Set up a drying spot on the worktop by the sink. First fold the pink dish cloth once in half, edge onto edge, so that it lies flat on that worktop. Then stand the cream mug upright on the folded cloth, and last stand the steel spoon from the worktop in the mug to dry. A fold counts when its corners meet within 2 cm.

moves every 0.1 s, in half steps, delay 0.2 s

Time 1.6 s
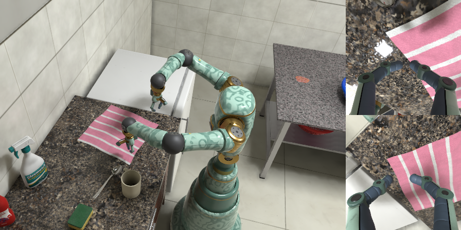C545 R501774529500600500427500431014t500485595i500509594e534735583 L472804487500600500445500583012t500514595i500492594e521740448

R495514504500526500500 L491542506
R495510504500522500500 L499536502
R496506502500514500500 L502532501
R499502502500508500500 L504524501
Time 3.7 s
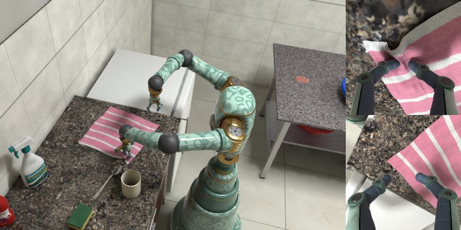C545 R499778530500600500412500452028t500481597i500519597e534735583 L470817490500600500436500577014t500513595i500489595e517749455

R501500503500502500500 L558502499498482499500t500511501i500484501e511492472
R493506507500506500500 L559502500498480499500t500509501i500484501e510496473
R485512516500512500500 L558502499500480500500t500507500i500485500e511506469
R474522529500518500500 L555498500500480500500i500486500e511502472
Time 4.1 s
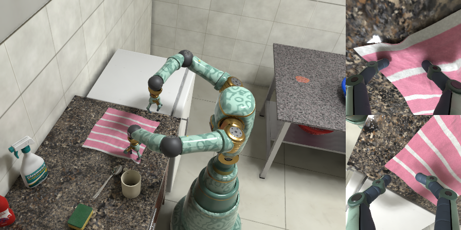C545 R498778530500600500411500453028t500481597i500519597e534735583 L480817490499600500427500568038t500528596i500479596e519746449

R466530538500524500500 L546486499501484498500t500500499i500500501e511490479
R460532543500528500500 L522454500500490500500t500484498i500524496e511476486
R457534544499530502500 L494430498500490500500t500470493i500544483e508466498
R457534544499532502500 L463442498500480500500t500463484i500547467e498478513
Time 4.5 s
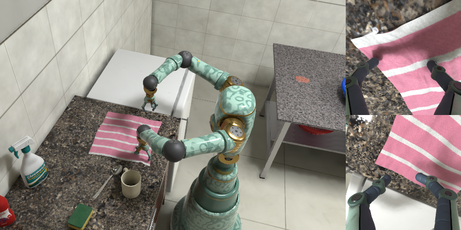C545 R490784538500600500405500470028t500481597i500519597e533739584 L490812490500600500419500558045t500529596i500473596e523743442

R456534545502532501500 L442464498500470500500t500508502i500486503
R456536545502530501500 L428476496500464500500
R457536544500530500500 L426480497500464500500
R461532542500528500500 L427482498500464500500
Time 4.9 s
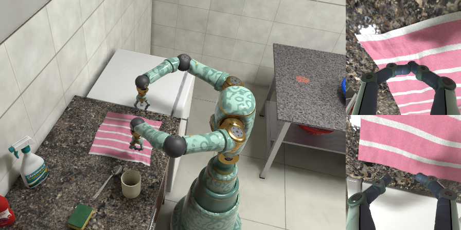C545 R481791547500600500400500490028t500481597i500519597e533743584 L480804489500600500410500544004t500513594i500498589e522740444

R467528536500524500500 L434484495500468500500
R475520527500518500500 L450488496500476500500
R486512517500512500500 L468492498500484500500
R496506507 L487494498499492502500
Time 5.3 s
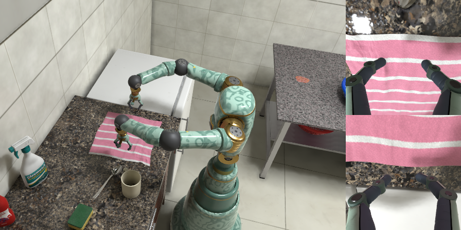C545 R473798555500600500401500510028t500481597i500519597e531748582 L464800489500600500402500520041t500527597i500475596e518743455

R501500503499502502500
hold
hold
hold
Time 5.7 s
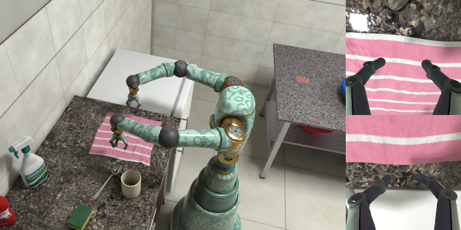C545 R471800557500600499401500514028t500481597i500519597e530750581 L461800488500600500401500515041t500527597i500474596e517745459

hold
hold
L506498499
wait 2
R506502499 L504500501t500499500i500501501
R507514500500502500500 L504514501t500495500i500505501
R509530501 L504530501500502500500i500505500
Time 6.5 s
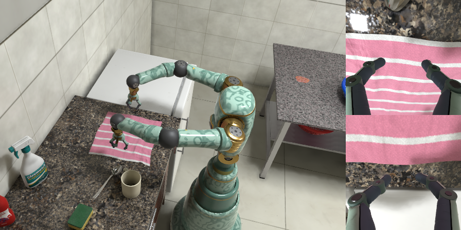C545 R471800557500600499401500514028t500481597i500519597e530750581 L461800488500600500401500515041t500527597i500474596e517745459

R513544502500504500500 L504544501500504500500t500495500i500505500
R513552502502504501500 L504552501500504500500t500495499i500508498
R512548500 L504546501t500485495i500522492
R509538501500502500500e497518493 L506538499t500494498i500508498
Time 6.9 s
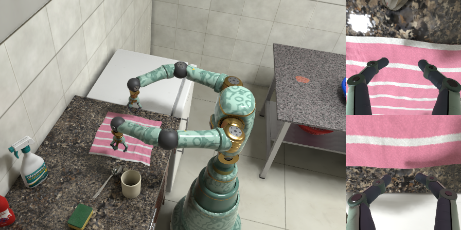C545 R472806557500600499401500516028t500481597i500519597e530753582 L461806488500600500401500516033t500522597i500479597e516748459

R507530500e495512490 L506532499t500503501i500495502
R504524501 L504526501
R503514499 L504514501
hold
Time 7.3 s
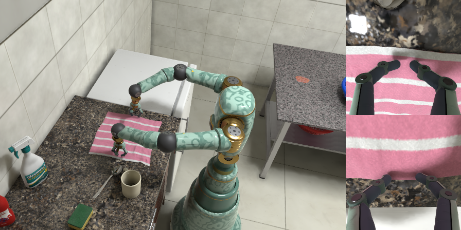C545 R473815557500600500402500518028t500481597i500519597e530757582 L461815488500600500401500517014t500514595i500490594e516753460

Li500495501
Li500494501
Rt500505500i500496500 Lt500496501i500502501
Li500503501
R504504501 Lt500496500
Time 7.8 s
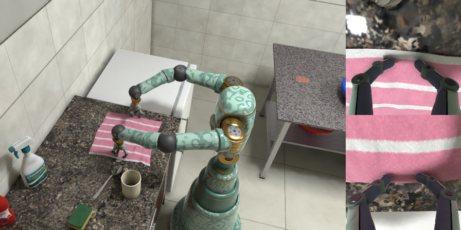C545 R473816557500600500402500518028t500480596i500519596e530757581 L461817488500600500401500517022t500518596i500485596e516754461

Rt500505500i500496500 Lt500494500i500504500
Rt500505500i500496500 L503504499t500494500i500505500
hold
Rt500504500i500496500 Lt500495500i500504500
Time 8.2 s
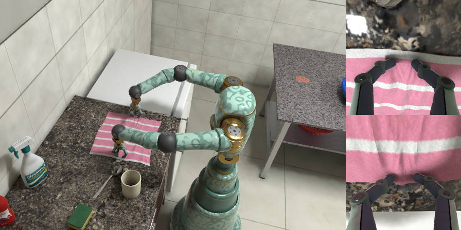C545 R473816557500600500402500518020t500485596i500516596e530757581 L461816488499600500401499517015t500514596i500487597e516754461

Rt500504500 Lt500495500i500504500
Rt500504501i500496501 Lt500495500i500504500
Rt500504501i500502501 Lt500495500i500504500
Rt500504500 Lt500495500i500504500
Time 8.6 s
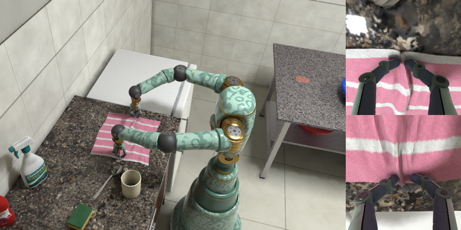C545 R473816557500600500402500518011t500490596i500512596e530757581 L461816488499600500401499517004t500507596i500492596e515754461

Rt500505500 Lt500495500i500504500
Rt500505500 Lt500500499i500505500
Rt500504500 Lt500496498i500505498
Rt500503500 Lt500492496i500511495
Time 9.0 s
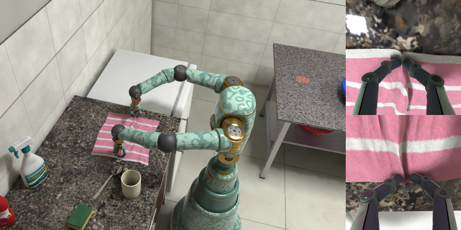C545 R474816557500600500402500518007t500495596i500512596e530757581 L461816488499600500401499517001t500505597i500493597e515754461

Rt500503498i500493498 Lt500487494i500516491
Rt500507496i500487495
Rt500509494i500483493
Rt500508496
Ri500488495 L506504499
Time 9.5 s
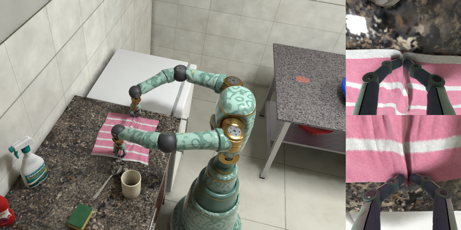C545 R473816557500600500402500518002t500498595i500510596e530758581 L461816489500600500401500517000t500505596i500494597e515754461

R503500499
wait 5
R503480499 L506484499
R503458499 L504460501
R504438501i500488495 L504438501
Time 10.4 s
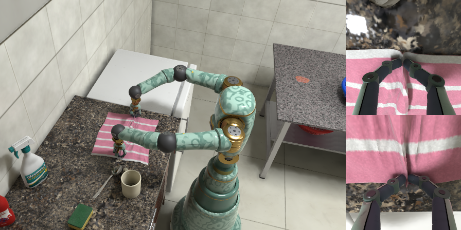C545 R473816557500600500402500518000t500498595i500509595e530758581 L461816488500600500401500517000t500505596i500494597e515754461

R505426503 L506426502
R502422504 L505420503
R502422504 L502420504
R500420507 L501420506
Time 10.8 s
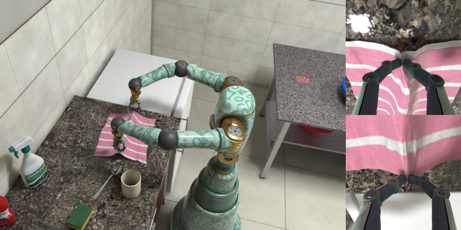C545 R473803557500600500402500518000t500498595i500509595e531752583 L461803489500600500401500517000t500504597i500494597e516748459

R501420510e499460487 L500420507
R502432508 L501432506
R501450506 L503450507
R502474504 L503474502
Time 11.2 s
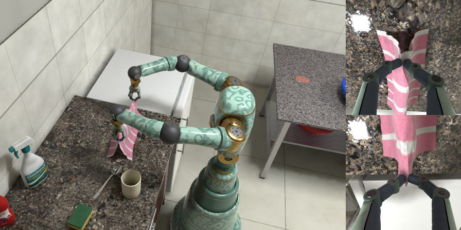C545 R473786559500600500402500517000t500498595i500509595e532743583 L461786490500600500401500517000t500504597i500494597e517740460

L503490499
hold
hold
hold
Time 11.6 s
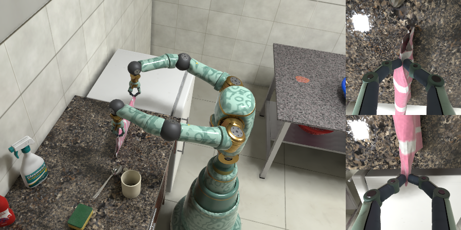C545 R472781560500600500402500517000t500498595i500509595e532740582 L460781491500600500401500517000t500504597i500494597e518737462

hold
hold
R506500499
hold
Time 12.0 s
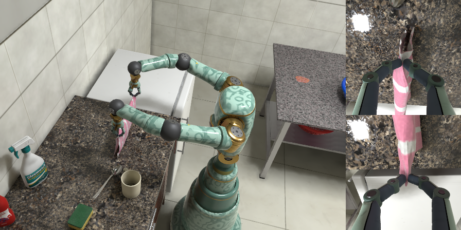C545 R473781560500600500402500517000t500498595i500509595e532740583 L460781491500600500401500517000t500504597i500494597e518737462

hold
hold
hold
hold
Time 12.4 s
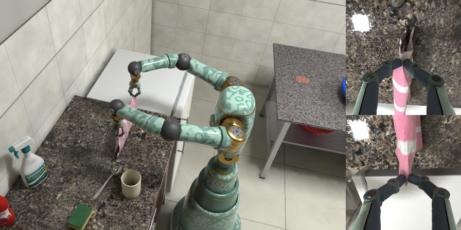C545 R473781560500600500402500518000t500498595i500509595e532740583 L460781491500600500401500517000t500504597i500494597e518737462

hold
hold
hold
hold
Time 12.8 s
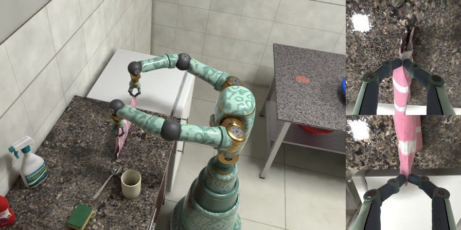C545 R473781560500600500402500518000t500498595i500509595e532740583 L460781491500600500401500517000t500504597i500494597e518737462

hold
hold
hold
hold
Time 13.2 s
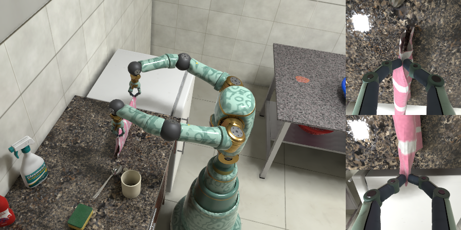C545 R473781560500600500402500518000t500498595i500509595e532740583 L460781491500600500401500517000t500504597i500494597e518737462

hold
hold
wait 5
R520506499 L521508497
R538516493 L538516493
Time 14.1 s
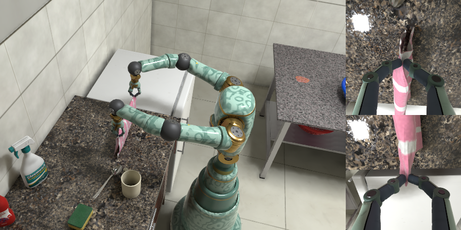C545 R473781560500600500402500518000t500498595i500509595e532740583 L460781491500600500401500517000t500504597i500494597e518737462

R551526491 L551524491e515488455
R559534490 L560532489
R560540492 L561540490
R556544491 L556546491
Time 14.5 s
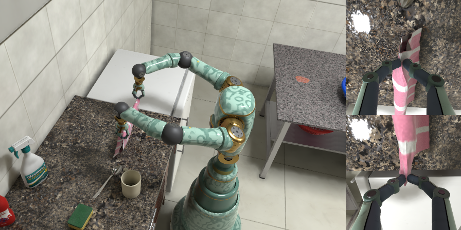C545 R479785558500600500402500517000t500498595i500509595e535741589 L467785490500600500401500517000t500504597i500494597e520735454

R551548491 L551548491
R549550491e513514520 L549552491
R549552491e511514517 L548552493
R548552493e509520515 L549552491
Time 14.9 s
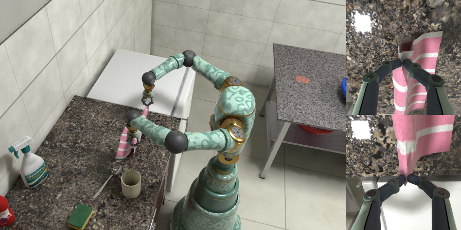C545 R491795556500600500402500518000t500498595i500509595e540744596 L479795487500600500401500517000t500504597i500494597e523736445

R550550492e507520512 L551550491
R553548492 L553548492e507528474
R556544491 L556544491e509534472
R556540491 L556540491
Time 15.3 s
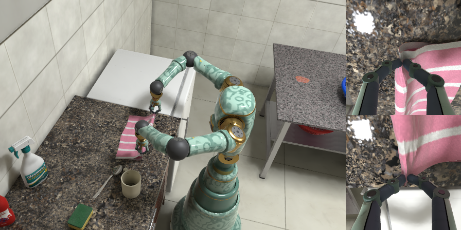C545 R501806554500600500402500517000t500498595i500509595e542748600 L489806486500600500401500517000t500504597i500494597e525739439

R549530491 L549532491e510526478
R538520493 L538520493e509528479
R521510497 L522510495e505518489
Le499504502
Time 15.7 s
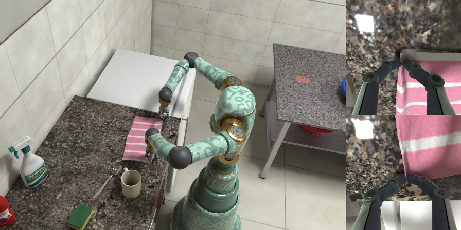C545 R512815553500600500402500517000t500498595i500509595e545751603 L500815484500600500401500517000t500504597i500494597e527745433

hold
R503500499
hold
hold
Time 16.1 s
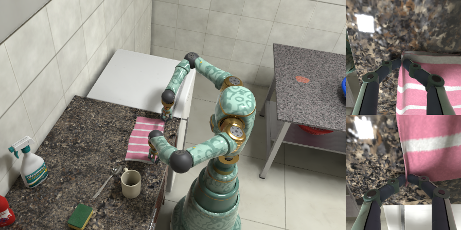C545 R515816552500600500402500517000t500498595i500509595e545752603 L502816483500600500401500517000t500504596i500494597e528747432

R502500501t500502498i500493497 Lt500495497i500509495
Rt500490501i500503501 Lt500507500i500496499
Rt500482501i500510501 Lt500515500i500487500
Rt500482501i500513502 Lt500517500i500485500
Ri500514502 Lt500517501
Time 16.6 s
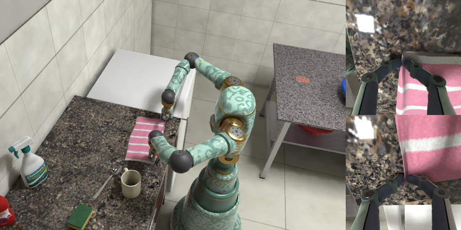C545 R515816552500600500402500517004t500494595i500509595e545752603 L503816483500600500401500517002t500506596i500493596e528747432

Ri500513502 Lt500513500i500494500
Rt500499500i500512502
R502498501i500511502 L502496501
R502488501 L502480501
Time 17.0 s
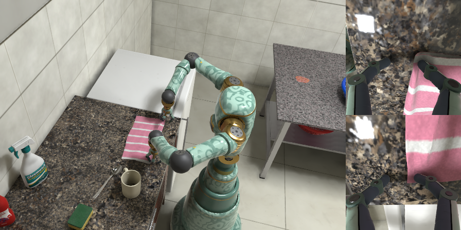C545 R515816552500600500402500517029t500479596i500518595e545752603 L503816483500600500401500517033t500523596i500480596e528747432

R502476501 L500458500t500499500
R502458504i500500501 L501430496t500495501
R505444510500502500500i500495500 L496412488500496500500
R507440526500506500500i500494499 L483412467500488500500t500496500
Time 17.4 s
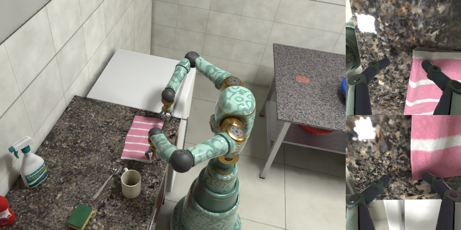C545 R515813552500600500402500518038t500479596i500527597e545751604 L502810483500600500401500517035t500526596i500480597e529745431

R508440543500510500500i500495499 L470424447500482500500t500498500
R510446554500514500500 L458444430500478500500
R512450558500514500500 L450460420500476500500e521492483
R513452561500514500500 L447468416500474500500
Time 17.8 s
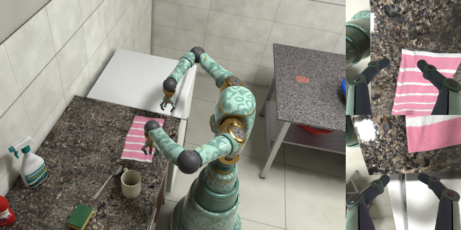C545 R516800559500600500403500523032t500479596i500521597e552746608 L497793475500600500400500507030t500521596i500480597e535739426

R513454561500512500500 L447468416500474500500
R510458554500512500500 L449470417500476500500
R508464546500510500500e533494515 L455474423499478502500
R508474536500508500500e523492508 L464480441499482502500
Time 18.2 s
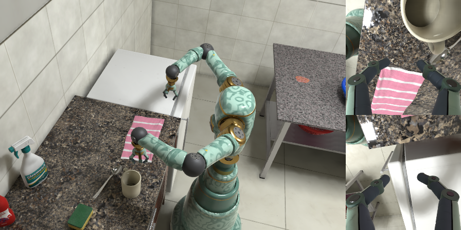C545 R518790572500600500405500533031t500479596i500521597e563744615 L485786456500600500401500488030t500521596i500480597e539739423

R505482525 L476484460500488500500
R504490512500502500500 L490492479500494500500
hold
L503498499
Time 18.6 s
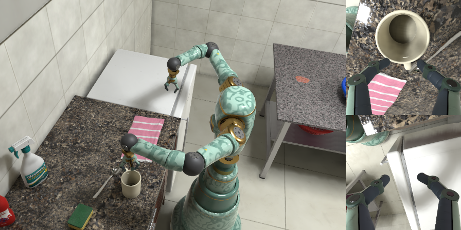C545 R519785579500600499407500537031t500479596i500521597e569743618 L478782445500600500403500476030t500521596i500480597e538739423

hold
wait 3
R500498500
hold
hold
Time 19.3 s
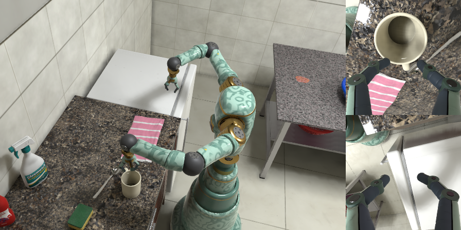C545 R519785579500600500407500538031t500479596i500521597e570743618 L478782445500600500403500476030t500521596i500480597e538739424

hold
R491506496500512500500
R477514492500526500500
R460522488502540501500
R448528485502550501500
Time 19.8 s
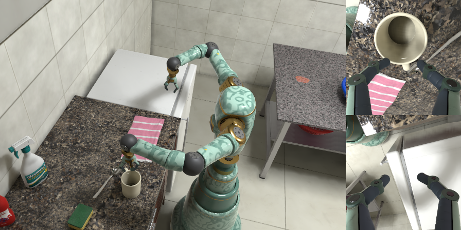C545 R518786579500600499409500541031t500479596i500521597e569743617 L478782445500600500403500476030t500521596i500480597e538739424

R442532484500558500500
R437536483500560500500
R437536483500562500500e441502459
R438534481500562500500
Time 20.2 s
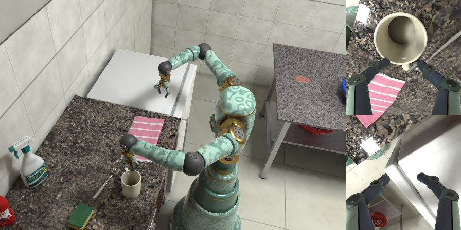C545 R507792576500600500429500570031t500479596i500521597e559743613 L477782445500600500403500476030t500521596i500480597e538739424

R438534481499562502500 L503498499
R437536483499562502500
R439534484500558500500
R446530484502554501500
